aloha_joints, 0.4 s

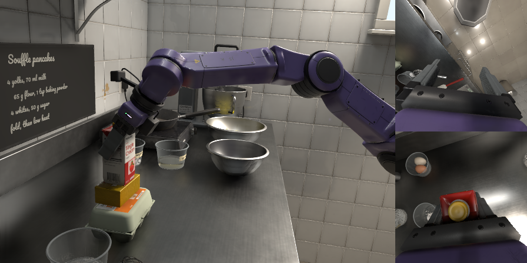R joints 137 29 -2 50 123 65 19, 647 -602 1087, 35 -42 -84, -76 -65 0, 58. L joints 154 -12 54 50 33 -132 98, 417 -76 1251, 0 0 -100, 0 100 0, 94. Torso joints 690. Camera 885 41 1320, -56 -78 -27, -82 57 6
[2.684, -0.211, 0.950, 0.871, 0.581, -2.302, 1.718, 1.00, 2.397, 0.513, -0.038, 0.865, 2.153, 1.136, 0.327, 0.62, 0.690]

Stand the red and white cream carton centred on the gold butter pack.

[2.683, -0.212, 0.950, 0.870, 0.581, -2.303, 1.719, 1.00, 2.395, 0.515, -0.036, 0.861, 2.154, 1.139, 0.323, 0.80, 0.690]
